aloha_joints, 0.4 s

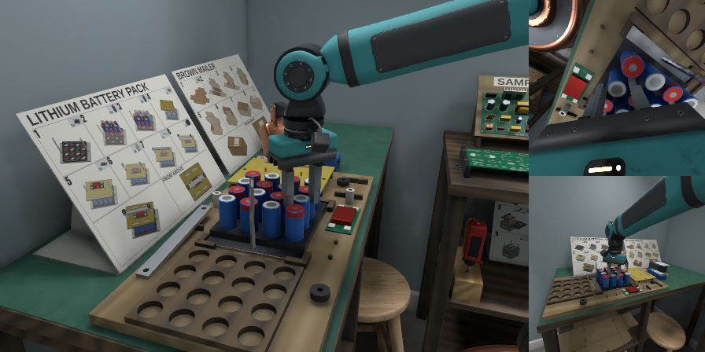R joints -10 -10 117 0 73 47, 533 80 895, 0 0 -100, 61 79 0, 40. Camera 289 711 1217, 42 -83 -38, -90 -45 -1
[-0.169, -0.179, 2.040, -0.002, 1.279, 0.822, 0.36]

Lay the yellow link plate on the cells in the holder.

[-0.146, -0.180, 1.991, -0.002, 1.330, 0.834, 0.37]
